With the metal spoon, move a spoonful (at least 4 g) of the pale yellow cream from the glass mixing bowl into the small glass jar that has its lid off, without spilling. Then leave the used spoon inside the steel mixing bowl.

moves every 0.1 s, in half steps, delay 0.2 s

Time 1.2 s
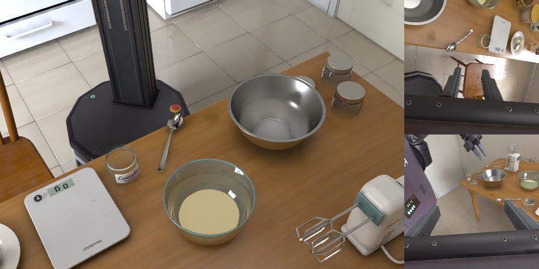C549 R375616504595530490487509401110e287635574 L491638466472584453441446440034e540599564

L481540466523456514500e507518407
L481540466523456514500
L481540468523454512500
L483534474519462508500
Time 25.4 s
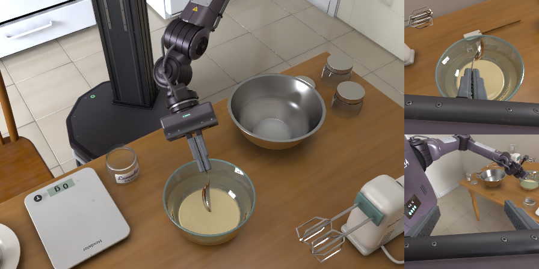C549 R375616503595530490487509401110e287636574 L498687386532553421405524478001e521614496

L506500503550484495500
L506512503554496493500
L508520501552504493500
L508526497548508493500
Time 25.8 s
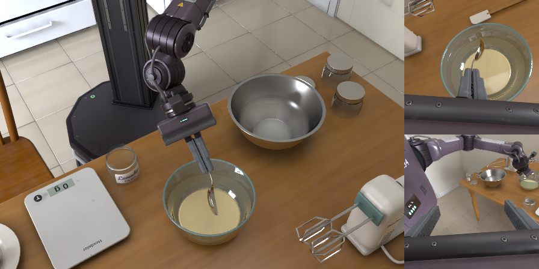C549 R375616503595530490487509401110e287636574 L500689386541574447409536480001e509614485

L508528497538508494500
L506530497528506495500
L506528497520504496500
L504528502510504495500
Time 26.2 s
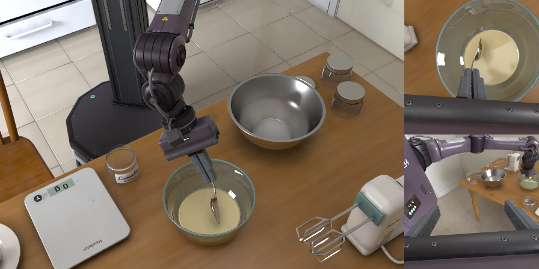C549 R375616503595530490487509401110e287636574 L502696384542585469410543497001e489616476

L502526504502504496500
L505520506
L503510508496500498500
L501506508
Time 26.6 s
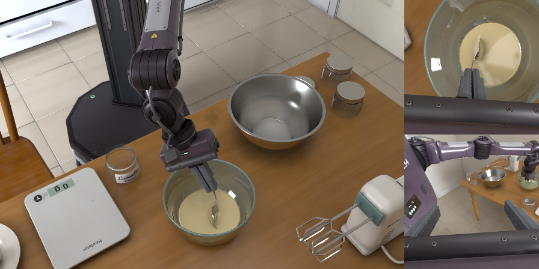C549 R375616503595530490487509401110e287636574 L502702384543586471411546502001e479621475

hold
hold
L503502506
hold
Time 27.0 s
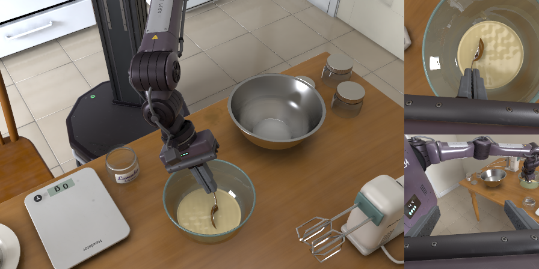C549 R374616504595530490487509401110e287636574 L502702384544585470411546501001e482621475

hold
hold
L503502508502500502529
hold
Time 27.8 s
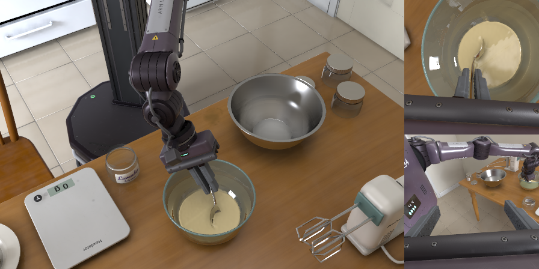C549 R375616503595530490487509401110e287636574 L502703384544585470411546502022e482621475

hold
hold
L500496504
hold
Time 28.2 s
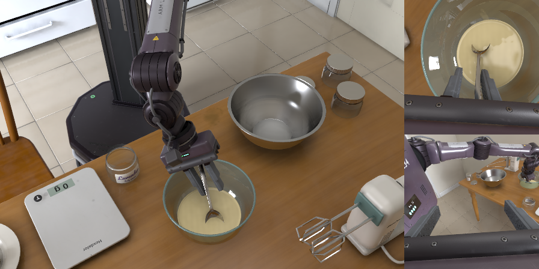C549 R375616503595530490487509401110e287636574 L502703384543585471411546502030e482621475

hold
hold
hold
hold
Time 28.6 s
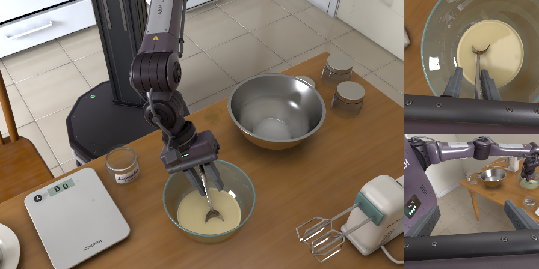C549 R375616503595530490487509401110e287636574 L502702384543585471411546502030e481621475

L501498506
L499500506497496510500
L496500504494492521500
L494498505491488529500
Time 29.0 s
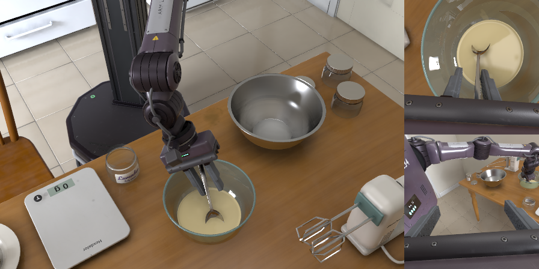C549 R374616503595530490487509401110e287636574 L501703384541586470410543500030e483621475

L490498505487486535500
L490500505488486537500
L490500503490488537500
L492498503491490531500
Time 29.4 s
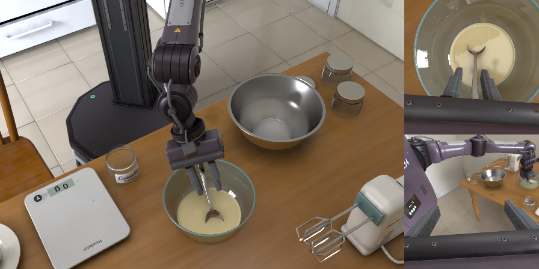C549 R375616503595530490487509401110e287636574 L500703384522592466403519488030e495620479

L494496503492492523500
L494496503495496515500
hold
hold
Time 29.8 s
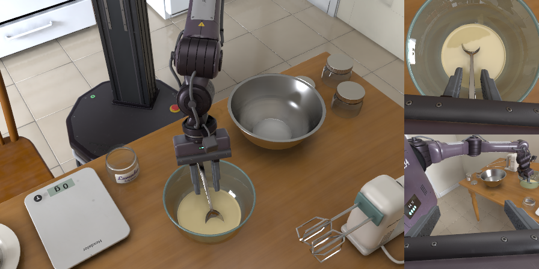C549 R375616503595530490487509401110e287636574 L498703384507592462402500482030e502621482

hold
L502498500499498494492
L504498498499496488500
L502498496497496486500
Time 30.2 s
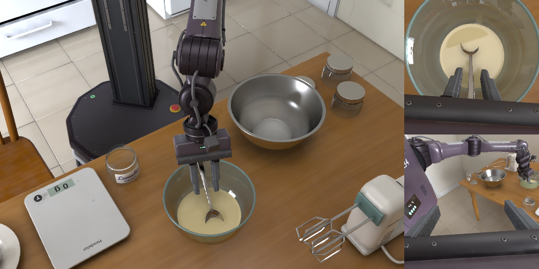C549 R375616503595530490487509401110e287636574 L499703384509592462402501481030e501621482

L502496498497496488500
L502496500499498492500
L500498502
hold
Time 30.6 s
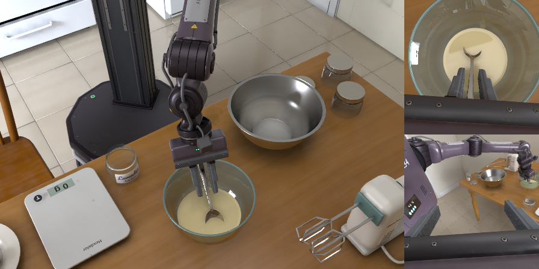C549 R375616503595530490487509401110e287636574 L499702382517591461403509479022e499621481

hold
hold
hold
hold
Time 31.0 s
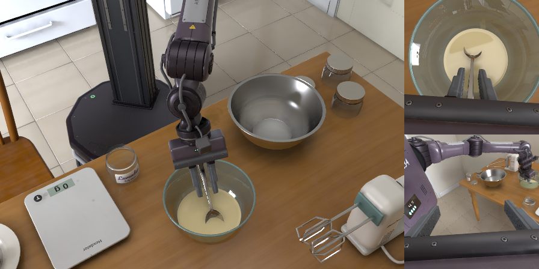C549 R375616503595530490487509401110e287636574 L499703382518591461403510479022e499621481

L500498504
hold
L501500506
hold
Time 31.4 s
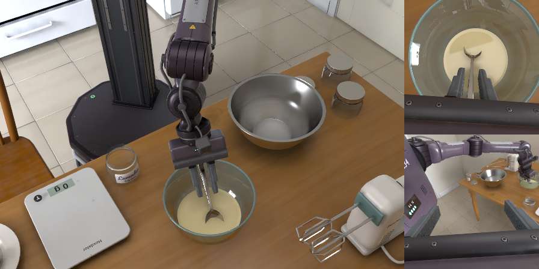C549 R375616503595530490487509401110e287636574 L499703382518591461403510479022e499621481

hold
hold
L500496502500500500478
hold
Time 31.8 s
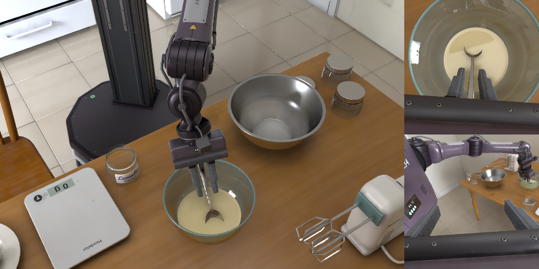C549 R375616503595530490487509401110e287636574 L499703383518591461403510479022e499621481

hold
hold
hold
hold
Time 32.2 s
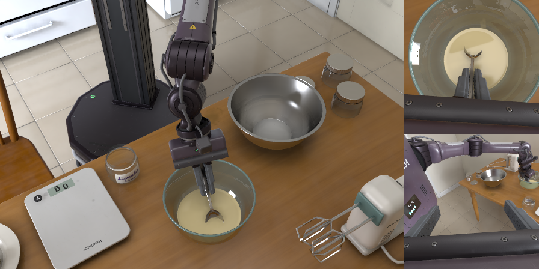C549 R375616503595530490487509401110e287636574 L499703383518591461403510479007e499621481

hold
hold
L497492508505500506500
L495488515509502513500
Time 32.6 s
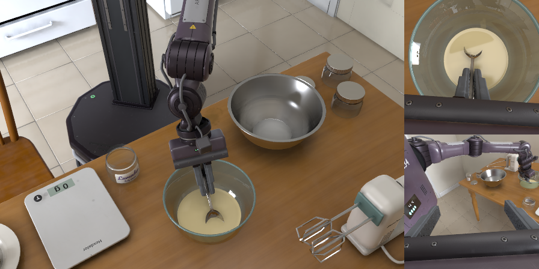C549 R375616503595530490487509401110e287636574 L499703383518591461403510479007e499621481

L494484517510504515500
L493486515510504515500
L497494508
L498504502498500502500
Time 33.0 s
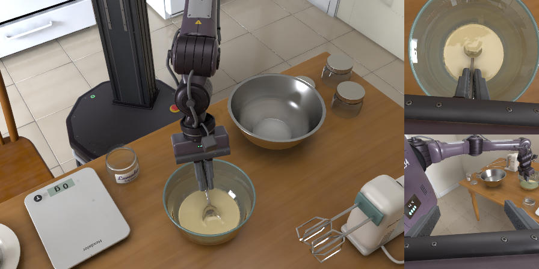C549 R375616503595530490487509401110e287636574 L498700385507594468402501481007e498619480

L502508496492500499500
L505506489488500497500
L503496490477500494500
L503484490465500493500e573518547
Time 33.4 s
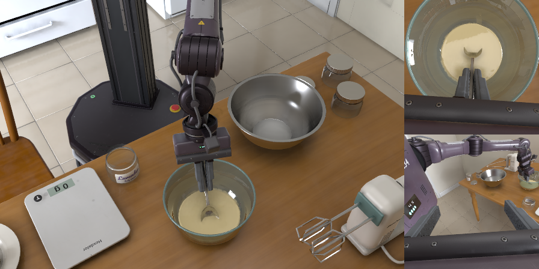C549 R375616503595530490487509401110e287636574 L498702383507593464402500481007e500620481

L503476492461500494500
L503474492461500494500
L499470494453502491500
L498462498441502490500
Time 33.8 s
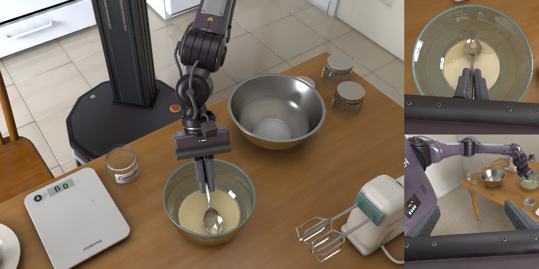C549 R375616504595530490487509401110e287635574 L499698381512579440402500481007e515623492

L497460506441500490500
L498468516455500492500
L496476520474500497500
L496480522494500499500
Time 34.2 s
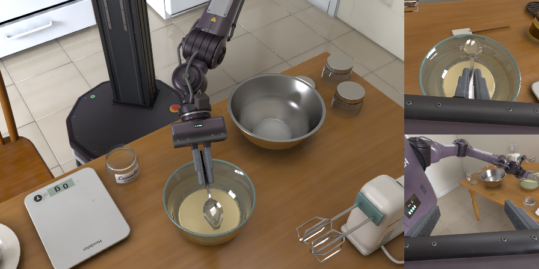C549 R375616504595530490487509401110e287635574 L499691382516549414402500481007e525624503

L494482521508500501500
L496486517516500502500
L497492514514500503500
L499496508508500501500
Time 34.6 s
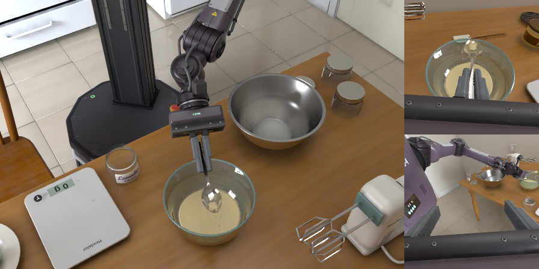C549 R375616503595530490487509401110e287635574 L498687386516552416402500481007e528622505

hold
hold
hold
L500496502
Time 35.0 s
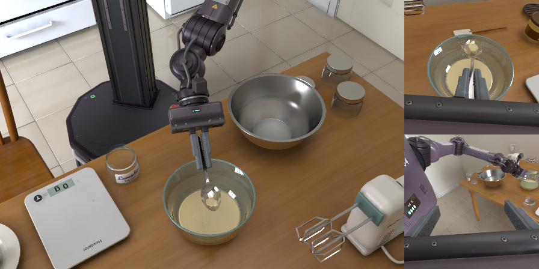C549 R375616503595530490487509401110e287635574 L498687387516555418402500481007e528621505

hold
L500494502
hold
L500496500
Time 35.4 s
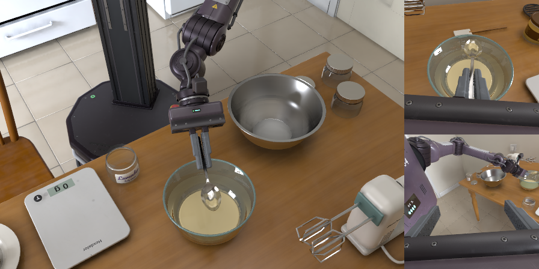C549 R375616503595530490487509401110e287635574 L498687387516554418402500481007e528621506

hold
hold
hold
hold
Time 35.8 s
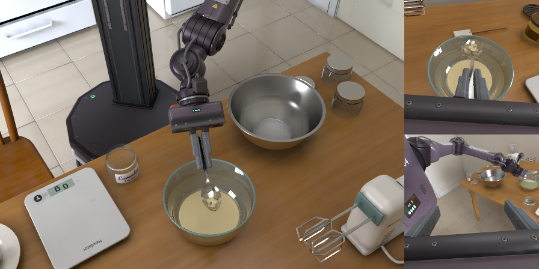C549 R375616503595530490487509401110e287635574 L498687386516554418402500481007e528621505

hold
hold
hold
hold
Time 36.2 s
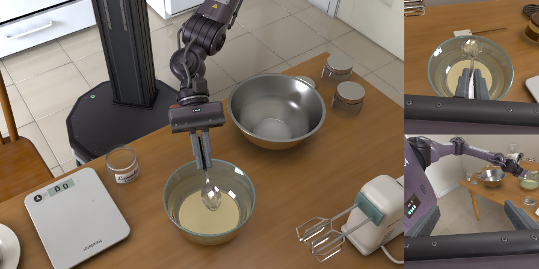C549 R375616503595530490487509401110e287635574 L498687386516554418402500481007e528621505

hold
hold
hold
hold
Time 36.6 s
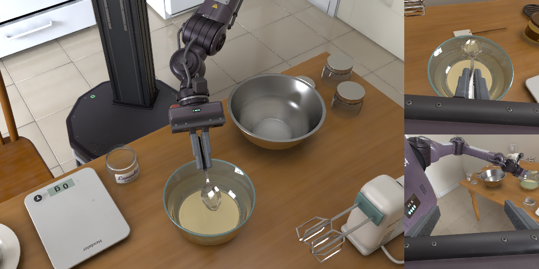C549 R375616503595530490487509401110e287635574 L498687386516554418402500481007e528621505

hold
hold
hold
hold
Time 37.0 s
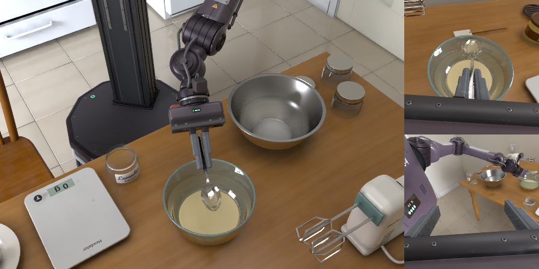C549 R375616503595530490487509401110e287635574 L498687387516554418402500481007e528621505

hold
hold
hold
hold
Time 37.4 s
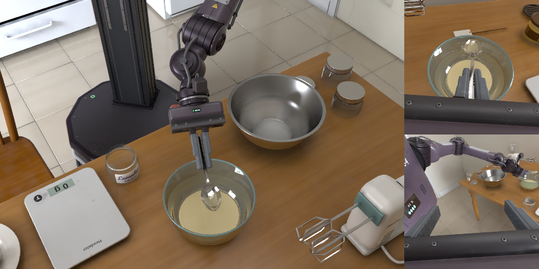C549 R375616503595530490487509401110e287635574 L498687387516554418402500481007e528621505

hold
hold
hold
hold
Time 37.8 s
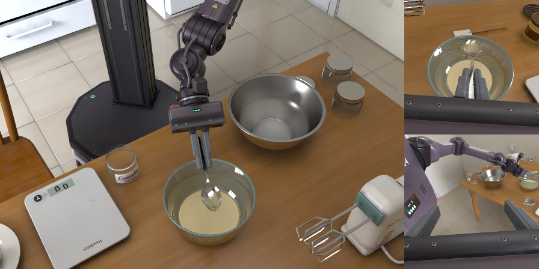C549 R375616503595530490487509401110e287635574 L498687387516554418402500481007e528621505

hold
hold
hold
hold
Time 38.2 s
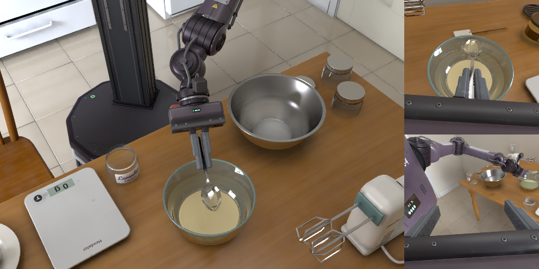C549 R375616503595530490487509401110e287635574 L498687387516554418402500481007e528621505

hold
hold
hold
hold
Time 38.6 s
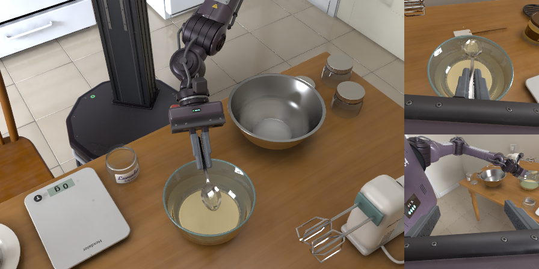C549 R375616503595530490487509401110e287635574 L498687387516554418402500481007e528621505

hold
hold
hold
hold
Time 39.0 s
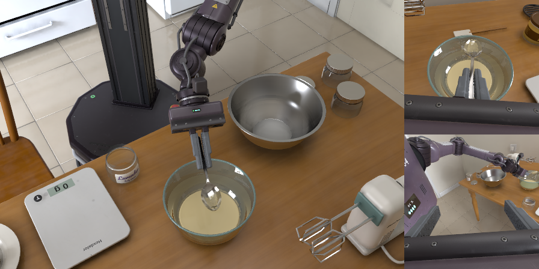C549 R375616503595530490487509401110e287635574 L498687387516554418402500481007e528621505

hold
hold
hold
hold
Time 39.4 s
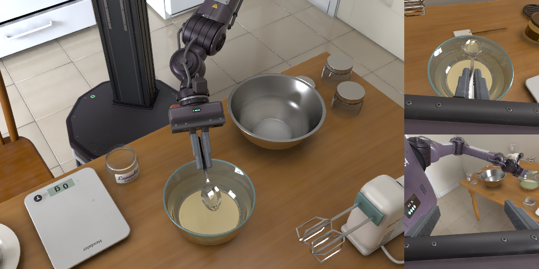C549 R375616503595530490487509401110e287635574 L498687387516554418402500481007e528621505

hold
hold
hold
hold
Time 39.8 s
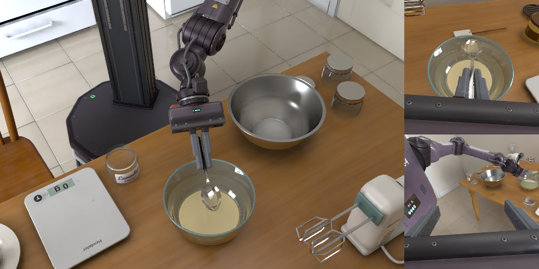C549 R375616503595530490487509401110e287635574 L498687387516554418402500481007e528621505

hold
hold
hold
hold
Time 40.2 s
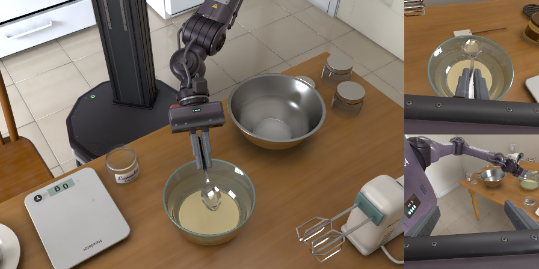C549 R375616503595530490487509401110e287635574 L498687387516554418402500481007e528621505

hold
hold
hold
hold
